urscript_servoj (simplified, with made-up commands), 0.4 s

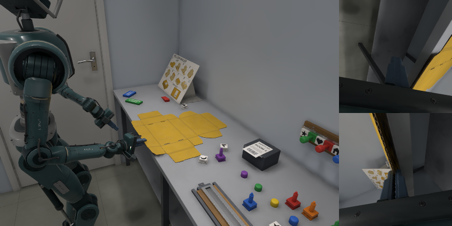R joints -18 5 -14 91 -61 8 -25, 434 -109 774, 90 36 -24, -25 0 -97, 3. L joints 3 36 -60 113 -14 -62 -16, 345 123 753, 61 -9 -78, 79 5 61, 0. Torso joints 457. Base. Camera 108 -1113 1456, 38 81 -44, 90 -43 0
right: servoj([-0.3062, 0.0948, -0.2406, 1.5859, -1.0681, 0.1386, -0.4289])
right: rq_move(248)
left: servoj([0.0470, 0.6364, -1.0434, 1.9783, -0.2475, -1.0782, -0.2814])
left: rq_move(255)
set_torso([0.457])
set_base([0.000, 0.000, 0.0000])

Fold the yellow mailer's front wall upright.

right: servoj([-0.2522, 0.3171, -0.4711, 1.6811, -0.9842, -0.1170, -0.2699])
right: rq_move(255)
left: servoj([0.0479, 0.6341, -1.0441, 1.9770, -0.2479, -1.0801, -0.2824])
left: rq_move(254)
